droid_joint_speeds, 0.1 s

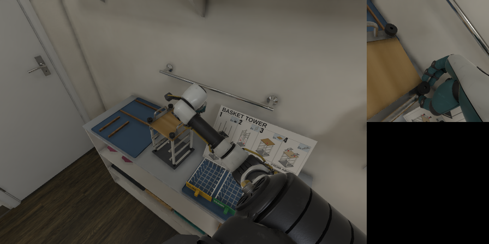R joints 13 38 101 8 -91 54, 458 -503 252, 0 -1 -100, 60 -80 0, 27, tips 13 25 124, 24 67 124, 6 67 124, -10 42 59, -22 41 53. Torso joints 459. Base. Head -43 43. Camera 51 -62 786, 53 -50 -68, -68 -73 0

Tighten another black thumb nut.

[0.00, 0.00, 0.00, 0.00, 0.00, 0.00, 0.71, 0.000, 0.000, 0.000, 0.000, 0.000, 0.000, 0.000, 0.000, 0.000, 0.000, 0.000, 0.000, 0.001, -0.011, 0.006, 0.000, 0.000, 0.000, 0.00, 0.00, 0.00]
